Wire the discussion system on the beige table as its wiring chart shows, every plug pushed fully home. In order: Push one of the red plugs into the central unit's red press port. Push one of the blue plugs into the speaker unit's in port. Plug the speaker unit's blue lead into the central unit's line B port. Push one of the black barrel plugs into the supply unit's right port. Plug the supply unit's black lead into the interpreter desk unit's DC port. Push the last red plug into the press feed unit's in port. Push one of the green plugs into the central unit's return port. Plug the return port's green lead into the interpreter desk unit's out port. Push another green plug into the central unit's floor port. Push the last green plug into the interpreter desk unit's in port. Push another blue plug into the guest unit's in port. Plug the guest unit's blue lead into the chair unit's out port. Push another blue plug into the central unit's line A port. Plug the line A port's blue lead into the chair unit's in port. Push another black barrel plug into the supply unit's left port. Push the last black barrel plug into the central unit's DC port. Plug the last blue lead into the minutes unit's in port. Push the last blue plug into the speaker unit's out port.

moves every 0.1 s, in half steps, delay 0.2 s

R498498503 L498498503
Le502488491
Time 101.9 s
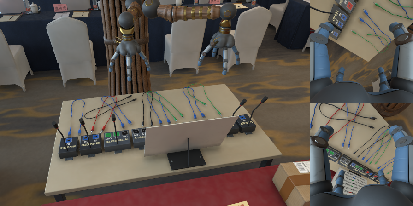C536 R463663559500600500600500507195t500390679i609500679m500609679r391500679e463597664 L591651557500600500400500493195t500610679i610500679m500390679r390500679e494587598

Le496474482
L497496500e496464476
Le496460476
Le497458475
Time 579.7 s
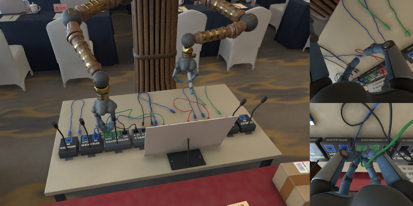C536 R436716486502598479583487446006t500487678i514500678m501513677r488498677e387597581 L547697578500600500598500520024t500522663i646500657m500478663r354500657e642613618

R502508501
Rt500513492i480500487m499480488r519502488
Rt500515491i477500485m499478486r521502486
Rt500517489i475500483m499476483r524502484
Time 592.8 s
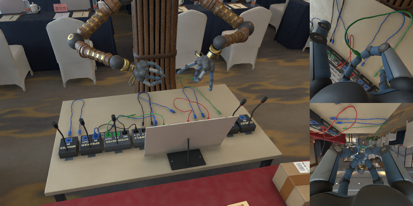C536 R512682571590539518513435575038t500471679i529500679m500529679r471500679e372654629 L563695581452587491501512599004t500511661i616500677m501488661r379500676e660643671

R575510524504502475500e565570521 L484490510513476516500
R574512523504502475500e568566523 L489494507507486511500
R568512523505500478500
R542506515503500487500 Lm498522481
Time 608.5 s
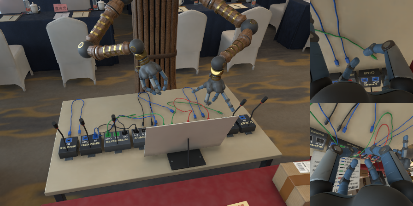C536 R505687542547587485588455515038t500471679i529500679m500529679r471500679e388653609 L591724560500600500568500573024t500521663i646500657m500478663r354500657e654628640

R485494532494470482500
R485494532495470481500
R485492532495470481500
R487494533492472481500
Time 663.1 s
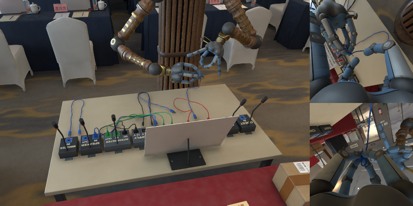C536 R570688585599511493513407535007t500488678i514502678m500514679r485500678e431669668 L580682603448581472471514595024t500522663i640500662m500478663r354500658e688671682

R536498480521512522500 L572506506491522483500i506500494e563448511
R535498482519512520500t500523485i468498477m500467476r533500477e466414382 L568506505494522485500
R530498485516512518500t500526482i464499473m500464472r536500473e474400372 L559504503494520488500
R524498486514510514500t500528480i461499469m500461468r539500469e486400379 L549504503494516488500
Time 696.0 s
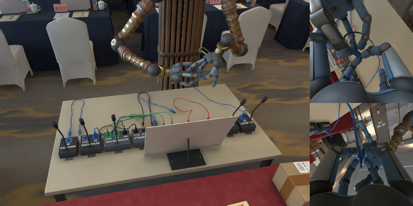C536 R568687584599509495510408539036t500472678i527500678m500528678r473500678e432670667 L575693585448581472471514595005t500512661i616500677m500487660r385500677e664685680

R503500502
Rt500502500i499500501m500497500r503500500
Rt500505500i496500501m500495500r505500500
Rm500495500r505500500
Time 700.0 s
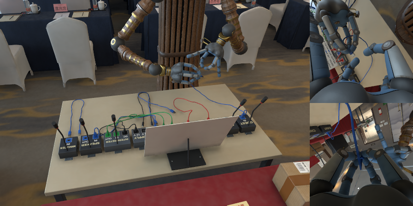C536 R570688585599511493513407535006t500487677i515500678m501512677r487500677e431669668 L579683602448581471471515594024t500522662i643500661m500478662r356500659e667686691

hold
hold
L500498503
R505500497505502507500 L523500503498506496500
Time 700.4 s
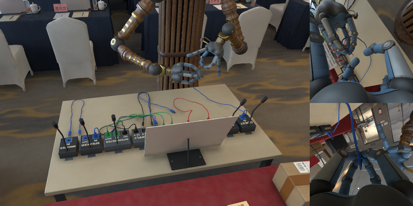C536 R569688585599511493513407535006t500487677i515500678m501512677r487500677e431669668 L579683603448581472471514595024t500522662i643500660m500478662r356500659e667686690

R515502484515506517500 L564506502494516485500
R521500476521510522500 L591512501495524478500r497500497
R523500475523512523500e455406380 L596514502496526476500
R520498475521514522500e464394375 L587510503496524479500
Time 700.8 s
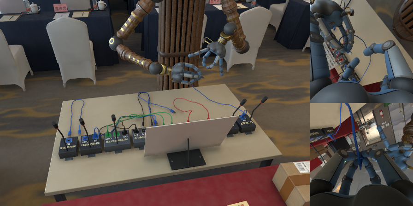C536 R571688582598519491521406527006t500487677i515500678m501512677r487500677e426661656 L588684603452584474480519596024t500522662i643500660m500478662r356500660e677681690

R518496481516512518500e481406391 L576508504496522482500
R515496484515510517500e495420407 L566508504498520483500
R514496486513510516500t501525482i459500468r535500474e505438423 L564508502500518484500
R517496485514512514500t501525482e515468448 L566508501498520486500
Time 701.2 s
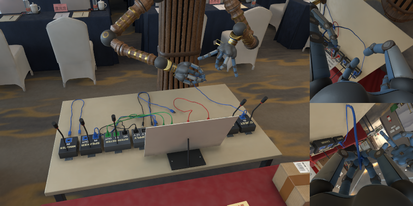C536 R576689577593536487537408510006t500487677i515500678m501512677r487500677e421641632 L607687603461590479501524597024t500522662i643500660m500478662r356500660e690672692

R518498484514512514500t501525482e523512480 L567508502498520486500
R518500481515514517500t501525482e532542495 L573508504501522483500
R519500476517518521500t501525482 L584510503500526480500
R521500473518520522500t501525482 L594512500500528480500
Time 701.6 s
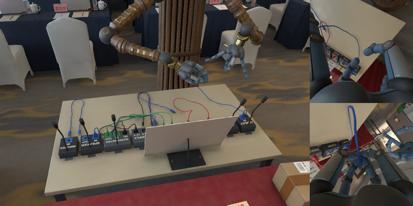C536 R579689573588546485546411499006t500487677i515500678m501512677r487500677e423638626 L620689603468593483517524596024t500522662i643500660m500478662r356500660e697666693

R524500473520520523500t501525482 L596514502500530480500
R524500473518522522500t502525482 L596514502503530480500
R523500475517524521500t502525482 L596512502503530480500
R523502475515524522500t502525482i459500467 L594510503505530481500e541442507
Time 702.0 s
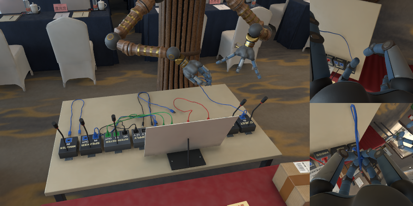C536 R584690566575563481559423477006t500487677i515500678m501512677r487500677e436647619 L643692603480597489544518588024t500522662i643500660m500478662r356500660e710652696

R523502475515524522500t502525482 L594512503505530481500e538440504
R523500475514524521500t502526482 L596512502505530481500e533446503
R523500475514524521500t502526482 L594512503506530482500e530450501
R523500475511526521500t502525482 L572508503506522487500e521460496
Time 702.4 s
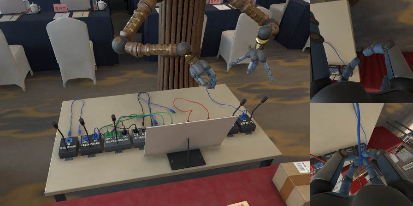C536 R588692560560577477565437456006t500487677i515500678m501512677r487500677e449646607 L665695603492600496565508575024t500522662i643500660m500478662r356500660e718640698

R523500475511526521500t502526482r535499474 L532502502
R523500475510526520500t502526482 L503498502500502497500
R523502475510526520500t502526481
R524504473507528521500t502526481i459501467
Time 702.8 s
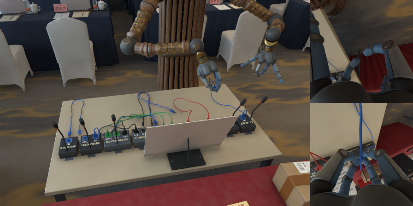C536 R593692553542588476563453438006t500487677i515500678m501512677r487500677e465642595 L678697604499600500575501566024t500522662i643500660m500478662r356500660e721635699

R524506470507528521500t502526481m499464471 L497498500
R524512466505528519500t502526481
R525518461504528521500t502526482e589472468
R527522460502528520500t502526482e595472473
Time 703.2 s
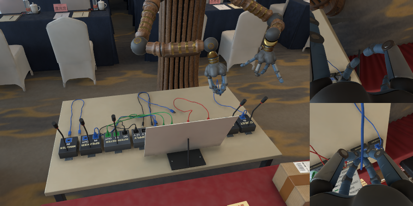C536 R598694546522594475555467423006t500487677i515500678m501512677r487500677e483638587 L678697603500600500575500566024t500522662i643500660m500478662r356500660e721635698

R528526458502528520500t502526482e599478481
R527530460500528520500t502526482r534500475e604480488
R526528457497528520500t502526481
R526528457498526519500t502526481
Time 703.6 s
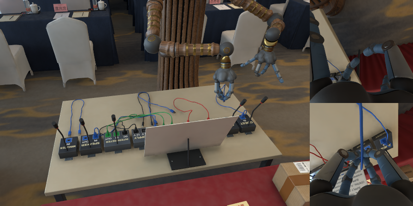C536 R603699538504597475543476413006t500487677i515500678m501512677r487500677e499633583 L678697603500600500575500566024t500522662i643500660m500478662r356500660e721635698

R523532462498524516500t502526481
R516532464496518512500t502526482r534499475
R509532469t502526482
R503526480497500500500t502526481
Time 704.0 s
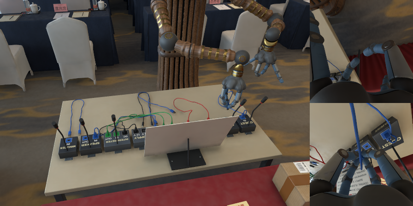C536 R609708527483596477526481405006t500487677i515500678m501512677r487500677e526629583 L678697603500600500575500566024t500522662i643500660m500478662r356500660e721635698

R497512490t502526481
Rt502526481i458500466
Rt502526481
Rt502526481
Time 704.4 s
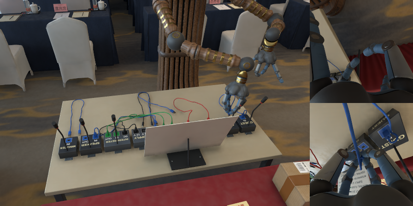C536 R610712523481595476524481405006t500487677i515500678m501512677r487500677e529629584 L678697603500600500575500566024t500522662i643500660m500478662r356500660e721635698

Rt502526481
Rt502526481
R496498502t503526481 L494498501
R493498502t503526481
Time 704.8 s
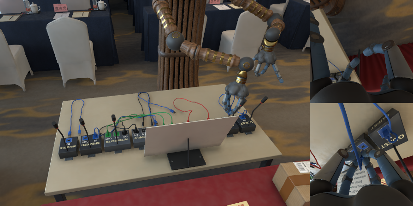C536 R610712523481595476525481405006t500487677i515500678m501512677r487500677e529630584 L678697603500600500575500566024t500522662i643500660m500478662r356500660e721635698

Rt503526481
Rt503526481r534499476
R499498502t503526481
Rt503526481
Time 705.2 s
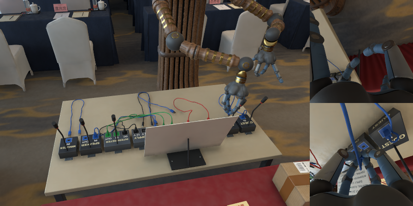C536 R609712523481595476525480405006t500487677i515500678m501512677r487500677e528630584 L678697603500600500575500566024t500522662i643500660m500478662r356500660e721635698

R500506497502500501500t503526481
R501516493t503526481m498464471
R501520493t503526481
R499518494500500500500t503526481
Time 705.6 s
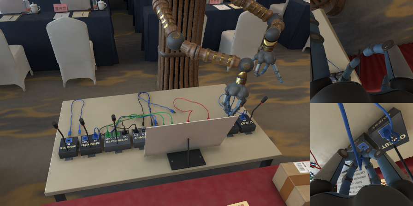C536 R610714522481595477525482405006t500487677i515500678m501512677r486500677e531630585 L678697603500600500575500566024t500522662i643500660m500478662r356500660e721635698

R500514497t503526481
R499512502t503526481
R498512503t503526481
R498512503t503526481
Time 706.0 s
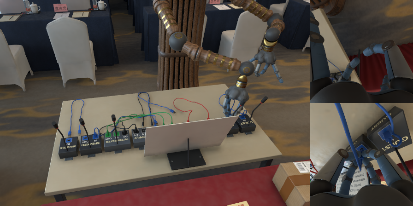C536 R610718521480595477525482405005t500487677i515500678m501512677r486500677e533631586 L678697603500600500575500566024t500522662i643500660m500478662r356500660e721635698

R496512502t503526481
R496510499t503526481e510498500
Rt503526481r534500475
Rt503526481
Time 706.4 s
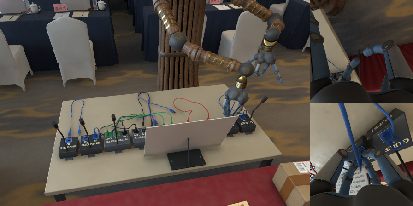C536 R610719521480595477525482405005t500487677i515500678m500512677r486499677e533631586 L678697603500600500575500566024t500522662i643500660m500478662r356500660e721635698

Rt503526481
Rt503526481
R497510500t503526481
R496518499t503526481
R496526499t503526481
